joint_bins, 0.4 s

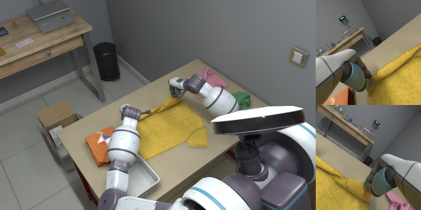R joints 56 31 -15 106 18 -76 24, 829 -307 121, 25 -6 -97, 97 -6 25, 0, tips 18 49 152, 28 59 154, 5 63 155. L joints 79 21 -55 85 25 -65 40, 895 -13 55, 16 -5 -99, -96 21 -17, 0, tips 20 -45 154, 28 -63 155, 7 -62 154. Torso joints 438. Base. Camera -140 536 1307, 57 -42 -70, -63 -77 -5

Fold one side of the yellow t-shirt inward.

128 128 128 128 128 128 128 0 128 128 128 128 128 128 128 128 128 124 133 128 139 124 130 129 0 128 128 128 128 128 128 128 128 128 128 128 128 128
